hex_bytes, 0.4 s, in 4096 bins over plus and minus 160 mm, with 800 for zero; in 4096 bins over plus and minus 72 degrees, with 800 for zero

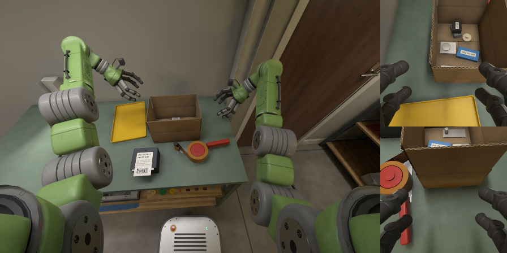R 152 495 507, -64 77 -3, -5 0 100, 85, tips 19 -50 147, 18 50 146, -18 50 146, -18 -50 146. L -263 433 563, 64 77 6, 9 0 -100, 85, tips 19 50 147, 18 -50 147, -18 -50 147, -18 50 147. Base. Head 0 52. Camera 1553, 0 79 61, 100 0 0

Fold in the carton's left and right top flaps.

6F68039358008008005318008008008008008008008008008008008006FC7FC93C800800800536800800800800800800800800800800800800800800800800800
